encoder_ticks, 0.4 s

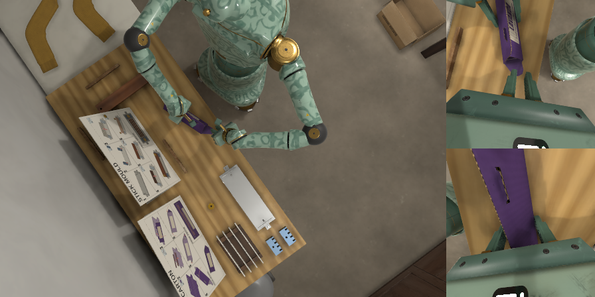R joints 115 -5 -130 83 -84 61 -36, 480 31 12, 0 1 -100, 100 9 0, 55. L joints 103 65 -112 118 -90 52 -81, 445 198 60, 7 -55 -84, -94 25 -24, 17. Torso joints 255. Base. Camera 559 317 1528, -5 -3 -100, -62 78 1
3355,1991,568,2997,1097,2737,1638,55,3223,2790,777,3386,1025,2638,1127,17,255,0,0,2048

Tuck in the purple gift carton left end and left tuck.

3358,2044,590,3038,1097,2693,1642,40,3199,2833,782,3433,986,2552,1018,17,255,0,0,2048
